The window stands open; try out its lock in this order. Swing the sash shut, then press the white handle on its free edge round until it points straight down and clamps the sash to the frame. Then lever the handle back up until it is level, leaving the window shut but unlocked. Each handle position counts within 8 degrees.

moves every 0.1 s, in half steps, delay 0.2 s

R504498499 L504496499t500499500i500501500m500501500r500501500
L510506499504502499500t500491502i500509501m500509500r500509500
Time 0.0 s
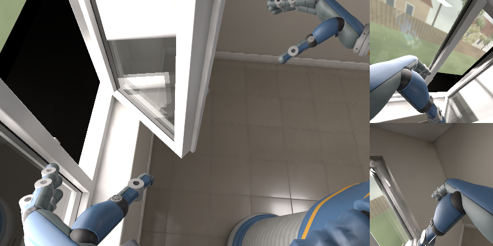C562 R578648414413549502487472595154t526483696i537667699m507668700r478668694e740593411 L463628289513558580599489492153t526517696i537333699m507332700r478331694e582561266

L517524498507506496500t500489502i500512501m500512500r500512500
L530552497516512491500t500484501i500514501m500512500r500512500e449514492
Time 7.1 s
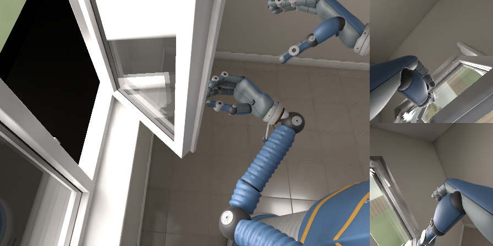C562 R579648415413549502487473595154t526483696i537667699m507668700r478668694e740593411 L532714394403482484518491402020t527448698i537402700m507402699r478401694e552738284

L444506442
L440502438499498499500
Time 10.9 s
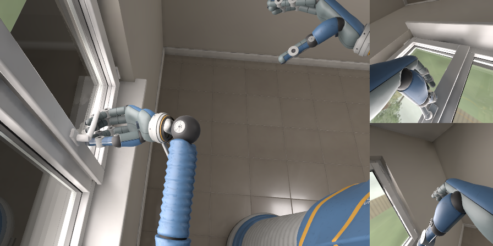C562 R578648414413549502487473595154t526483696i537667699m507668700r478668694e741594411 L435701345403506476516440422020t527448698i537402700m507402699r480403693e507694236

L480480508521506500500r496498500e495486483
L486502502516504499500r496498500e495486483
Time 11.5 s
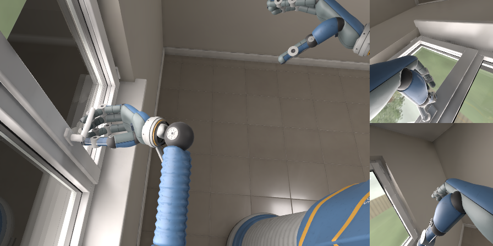C562 R578648414413549502487473595154t526483696i537667699m507668700r478668694e741594411 L432702346403511480512449415020t527448698i537402700m507402699r476401693e506692230

L559424517504500510500r502501500
L534398531503502519500
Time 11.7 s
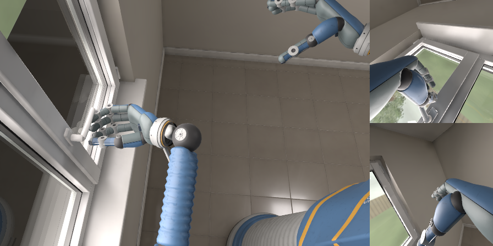C562 R578648415413549502487473595154t526483696i537667699m507668700r478668694e741594411 L439703347403511481512451413020t527448698i537402700m507402699r475400694e506693230

L507378543503504524500r503502499
L488390549502504520500
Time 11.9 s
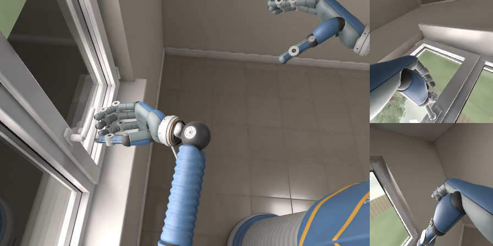C562 R578648414413549502487473595154t526483696i537667699m507668700r478668694e741593411 L444697348402508481513452413020t527448698i537402700m507402699r476400694e506693231

L468404543502502517500
L456430529501502510500e500484538
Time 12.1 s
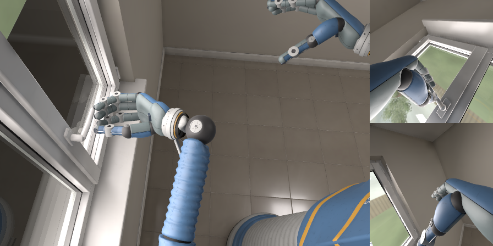C562 R578648414413549502487473595154t526483696i537667699m507668700r478668694e740593411 L444687351402502482515454413020t527448698i537402700m507402699r477401694e505690234

L451460515
R504496496 L455482504
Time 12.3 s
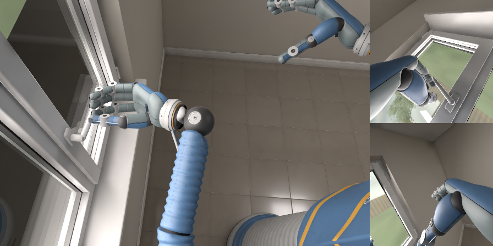C562 R578648414413549502487473595154t526483696i537667699m507668700r478668694e740593411 L441679355402498482517455412020t527448698i537402700m507402699r478401694e505687238

L467494500
hold
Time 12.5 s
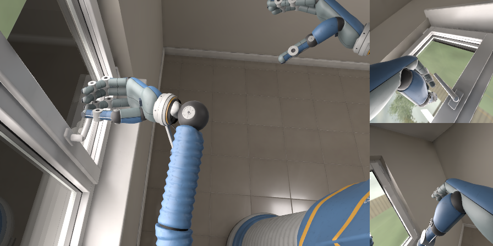C562 R578648415413549502487473595154t526483696i537667699m507668700r478668694e740593411 L436676357402497482517455413020t527448698i537402700m507402699r478401694e505686240

hold
hold
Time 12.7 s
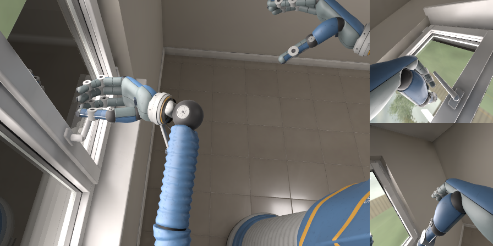C562 R578648414413549502487473595154t526483696i537667699m507668700r478668694e740593411 L433676357402497482517455412020t527448698i537402700m507402699r478401694e505686241

hold
L504496499
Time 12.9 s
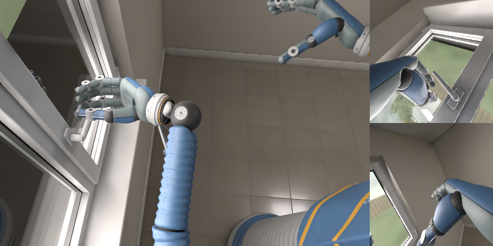C562 R578648414413549502487473595154t526483696i537667699m507668700r478668694e740593411 L432676357402497483517455412020t527448698i537402700m507402699r478401694e505686240

hold
hold
R504496499 L504496499
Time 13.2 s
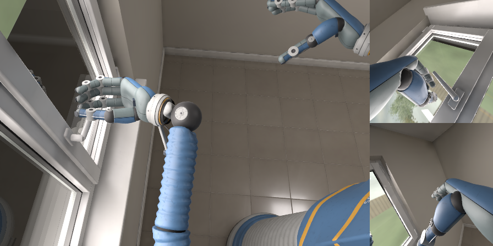C562 R578648414413549502487473595154t526483696i537667699m507668700r478668694e740593411 L433676357402497483517455412020t527448698i537402700m507402699r478401694e505686240

L506494500
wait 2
L504504499499500501500
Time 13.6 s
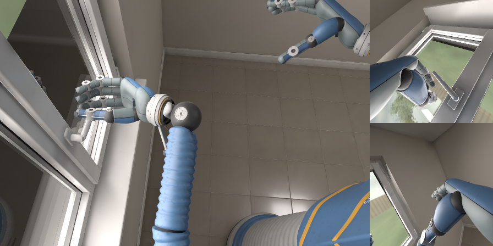C562 R578648414413549502487473595154t526483696i537667699m507668700r478668694e740593411 L433676357402497483517455412020t527448698i537402700m507402699r478401694e505686240

L503514497496500501500
L502532493490500504500
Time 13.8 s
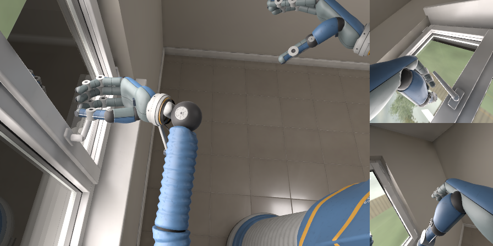C562 R578648414413549502487473595154t526483696i537667699m507668700r478668694e740593411 L433676357402497483517455412020t527448698i537402700m507402699r478401694e505686240

L499542490483502505500
L498558486471502507500
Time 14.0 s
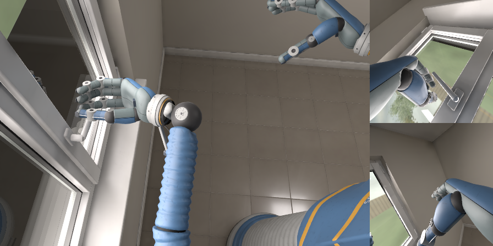C562 R578648414413549502487473595154t526483696i537667699m507668700r478668694e740593411 L433677357402496483517454413020t527448698i537402700m507402699r478401694e505686240

L497574479463502507500
L494588473452502506500
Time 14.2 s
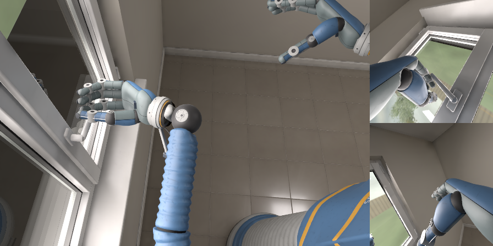C562 R578648414413549502487473595154t526483696i537667699m507668700r478668694e740593411 L433679357402493484517451414019t527448698i536404699m507402699r478401694e505687239

L494586467447504508500i502497500
L492574459446504506500i502496501
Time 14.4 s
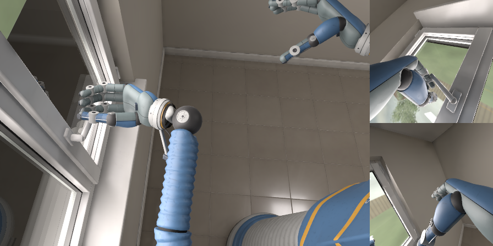C562 R579648415413548502487473595154t526483696i537667699m507668700r478668694e740593411 L433683357402489485518444419019t527448698i535405699m507402699r478401694e505687239

L492566453446504503500i503494501
L492558447446504503500i503493502
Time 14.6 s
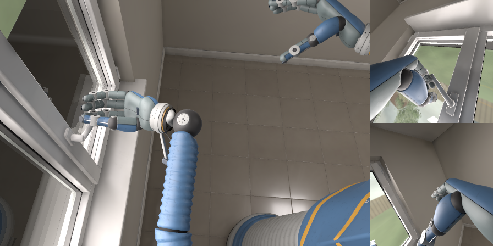C562 R579648415413549502487473595154t526483696i537667699m507668700r478668694e740593411 L433687356402484489519435427018t527448698i535406698m507402699r478401694e505687238

L491552443446504503500
L491548437446504503500i504494502
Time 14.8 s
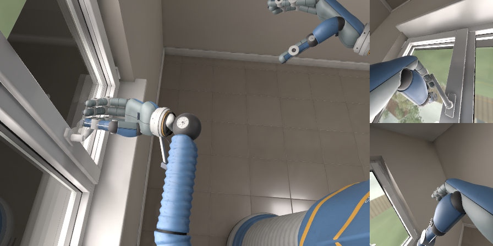C562 R578648415413549502487473595154t526483696i537667699m507668700r478668694e740593411 L433691354402482493519426435019t527448698i535405699m507402699r478401694e505687236

L489544434446504503500i504495501
L489538432445504502500i505496501
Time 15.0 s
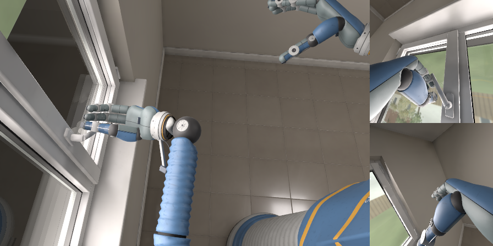C562 R579648415413549502487473595154t526483696i537667699m507668700r478668694e740593411 L433694352402479498519419445020t527448698i535403700m507402699r478401694e504686234

L489532429445502502500e498492483
L487524430449502501500
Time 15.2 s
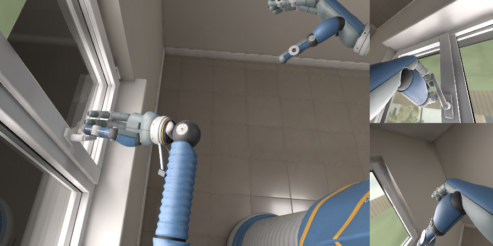C562 R579648415413549502487473595154t526483696i537667699m507668700r478668694e740593411 L433697349402478503518412456020t527448698i536402700m507402699r478401694e504684232

L487518433455500501500
L488510440463500501500i503498500
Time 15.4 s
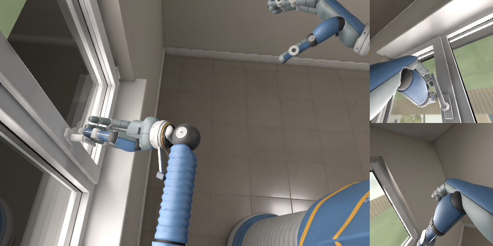C562 R579648415413549502487473595154t526483696i537667699m507668700r478668694e740593411 L433698347403478507518408465021t527448698i537401700m507402699r478401694e503683229

L488506449469498502500
R500496494 Li503499500
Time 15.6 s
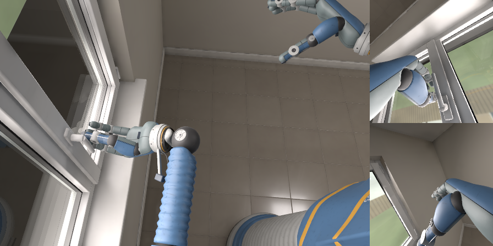C562 R578648415413549502487473595154t526483696i537667699m507668700r478668694e740593411 L433700344403479511518405475021t526448698i538401700m507402699r478401694e503682227

L488506457
R499494490 Li503500501
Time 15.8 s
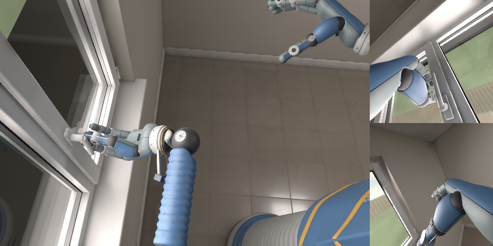C562 R579648415413549502487473595154t526483696i537667699m507668700r478668694e740593410 L433700343403479515518403483021t526448698i537400700m507402699r478401694e503681226

hold
Li502501500
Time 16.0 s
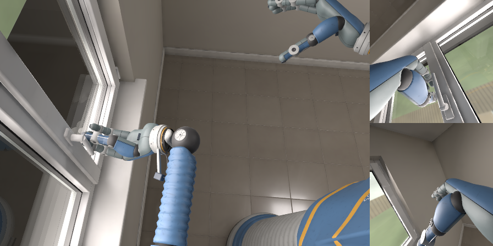C562 R579648416413549502487473595154t526483696i537667699m507668700r478668694e740593410 L433700343403480514518403484021t526448698i537400700m507402699r478401694e503681226

L488504457
L491504473i503502499
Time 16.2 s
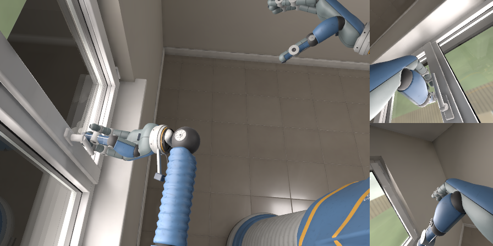C562 R579648415413549502487473595154t526483696i537667699m507668700r478668694e740593410 L433700343403479514518403483021t526448698i537400701m507402699r478401694e503681226

L499504499
L519504515i504502500
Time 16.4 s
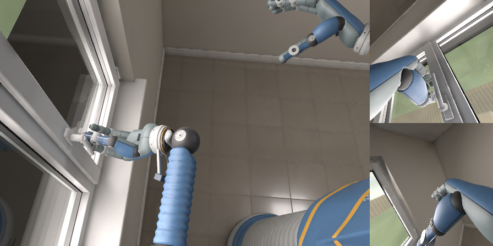C562 R579648415413549502487473595154t526483696i537667699m507668700r478668694e740592410 L433700342403479514518403483021t526448698i536400700m507402699r478401694e503681226

L547502519i503502500
L565502497
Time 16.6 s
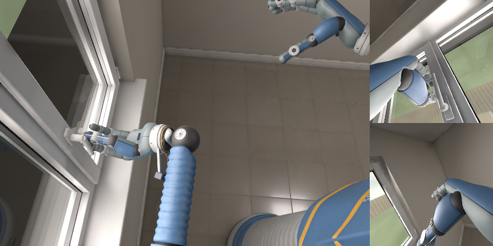C562 R578648414413549502487473595154t526483696i537667699m507668700r478668694e740593410 L433700343403479513518403484020t526448698i537402700m507402699r478401694e503681227

L566498459494498500500
L546500420497494500500i501501500e501506456
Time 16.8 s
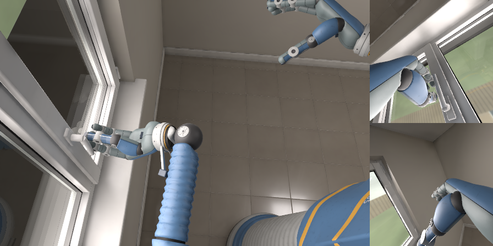C562 R577648413413549502487472595154t526483696i537667699m507668700r478668694e740593411 L436701343403480512519403487020t526448698i539402700m507402699r478401694e503681231

L518500389497488500500i500501500e502504434
R504498499 L487502376499486501500i498500500
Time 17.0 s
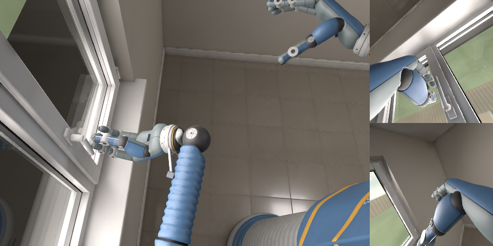C562 R577648413413549502487472595154t526483696i537667699m507668700r478668694e740593411 L440701342403480513518403488020t527448698i539403700m507402699r478401694e503681231

L462500375499488501500i497499500
L439500401499490501500
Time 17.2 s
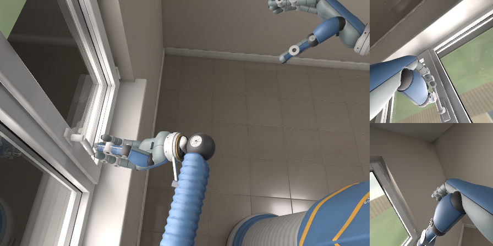C562 R579648415413549502487473595154t526483696i537667699m507668700r478668694e741594411 L443701332402480510518402489019t527448698i540403700m507402699r478401694e503682225

L425498442
R500498497 L432498494506494500500
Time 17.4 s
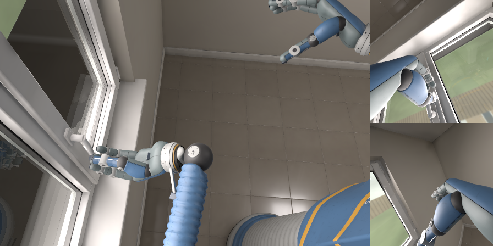C562 R579648414413549502487473595154t526483696i537667699m507668700r478668694e741594411 L440702322402480508519402490020t527448698i538403700m507402699r478401694e504681217

L459500538513494499500
L490502569526494498500
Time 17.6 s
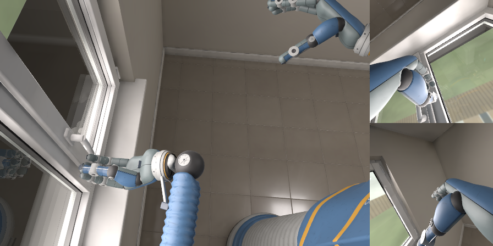C562 R578648414413549502487473595154t526483696i537667699m507668700r478668694e741593411 L435702317402480507519402490020t527448698i537402700m507402699r478401694e504679211

L508504580536492497500e498532578
L512500590547490498500r498495502e501538581
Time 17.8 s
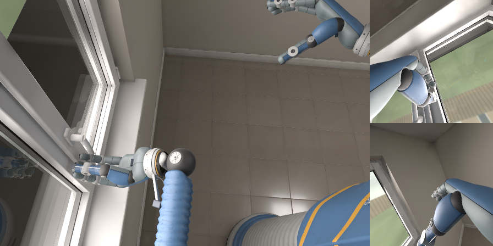C562 R578648414413549502487473595154t526483696i537667698m507668700r478668694e740593411 L429703318402480503519403488020t527448698i537402700m507402699r480405692e504679213

L511498593552490498500
L511490590555488496500r497496502
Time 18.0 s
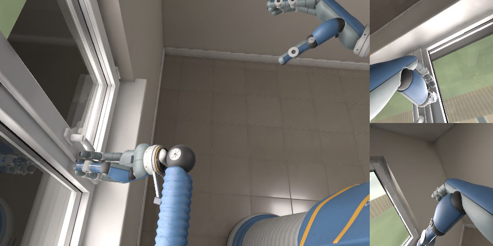C562 R578647413413549502487472595154t526483696i537667699m507668700r478668694e740594411 L429704322402481500519404480020t527448698i537402700m507402699r481404693e504681216

L510484583557488494500r497496501
L512478573557488494500r497494502
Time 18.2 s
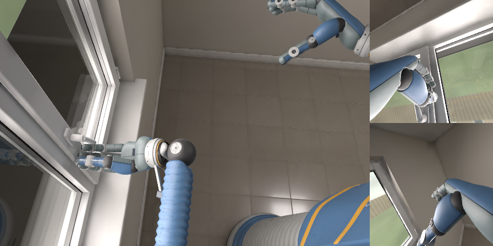C562 R578648413413549503487472595154t526483696i537667699m507668700r478668694e740594411 L430705328402483495518407469020t527448698i537402700m507402699r481404693e504684222

L511472566556488493500r496493502
L514466560556490493500
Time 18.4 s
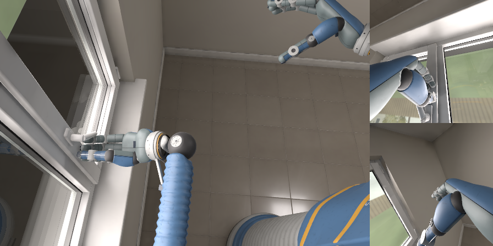C562 R578648415413549503487473595154t526483696i537667699m507668700r478668694e741594411 L430705332402485491517410460020t527448698i537402700m507402699r481405693e504685226

L513458556556490490500r496494501
L513452553557492488500r495495501
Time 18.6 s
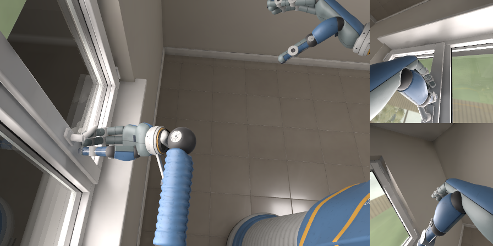C562 R578648414413549502487473595154t526483696i537667699m507668700r478668694e741594411 L431705337402490485517417447020t527448698i537402700m507402699r480402694e504687229

L511446550557494488500
L508442547557494488500r495497501
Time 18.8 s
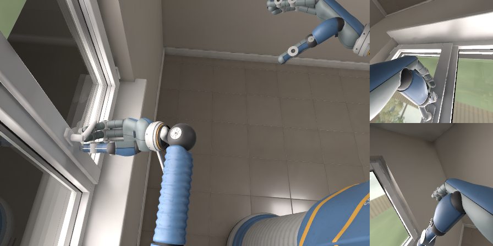C562 R578648414413549502487473595154t526483696i537667699m507668700r478668694e741594411 L432704340402496481515424437020t527448698i537402700m507402699r479401694e505687231

L507438543557496488500
L507436537556496490500
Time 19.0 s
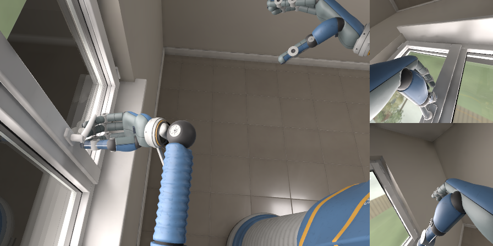C562 R578648414413549502487473595154t526483696i537667699m507668700r478668694e741594411 L432702343402502480513433427020t527448698i537402700m507402699r478400694e505688232

L504438528551498491500r496498500
L503440521546498493500r497499500e503512503
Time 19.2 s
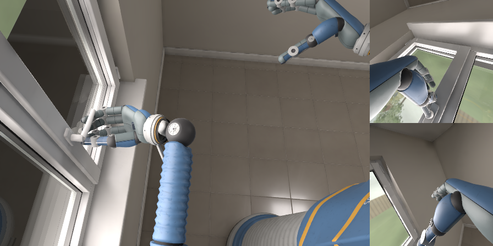C562 R578648414413549502487473595154t526483696i537667699m507668700r478668694e741594411 L432700346402508480512442419020t527448698i537402700m507402699r477400694e505688232

L504446516538498495500r497500500
L502452511530498497500
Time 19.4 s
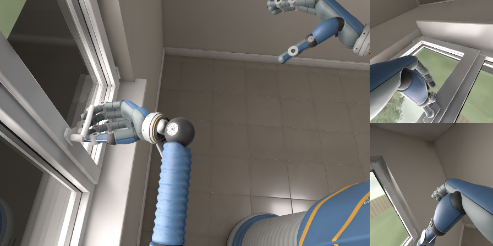C562 R578648414413549502487473595154t526483696i537667699m507668700r478668694e741593411 L433698348403514481510451413020t527448698i537402700m507402699r477399694e505688231

L502458509r498501500
Lr498502500
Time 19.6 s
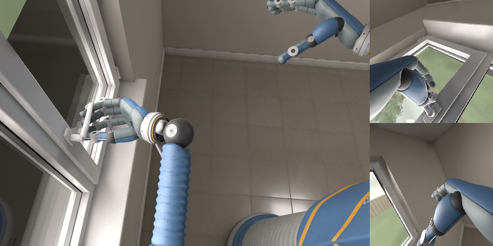C562 R578648414413549502487473595154t526483696i537667699m507668700r478668694e741593411 L433696348403516482509456411020t527448698i537402700m507402699r477399694e505689230

hold
L501460504514496501500r497503500
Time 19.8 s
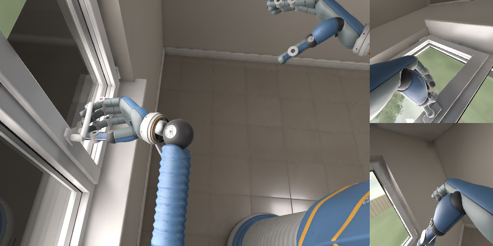C562 R578648414413549502487473595154t526483696i537667699m507668700r478668694e741593411 L433696349403518483509459409020t527448698i537402700m507402699r478399694e505690230

hold
L501464504t500504500i500496500m500496500r497500499
L501488504t500512500i500488500m500488500r497490499
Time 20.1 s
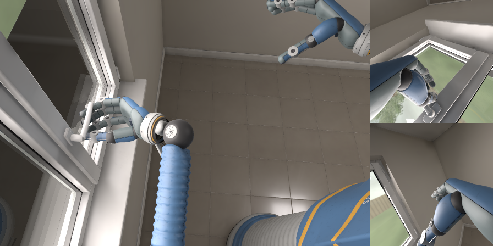C562 R578648414413549502487473595154t526483696i537667699m507668700r478668694e741593411 L433696349403517483509459409020t527448698i537402700m507402699r478398695e505690229

L506512503t500520500i500481500m500482500r498489499
L521534502i500484500m500484500r498489499
